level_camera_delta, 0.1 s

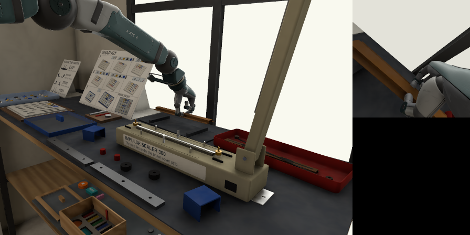R 40 264 910, 0 100 0, 71 0 70, 7, tips 18 31 106, 18 62 108, 6 44 63. Base. Camera 310, 1 28 96, 100 -3 0

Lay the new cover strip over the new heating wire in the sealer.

R500498500500500500493t500504498i501494497m500500500 B500500500
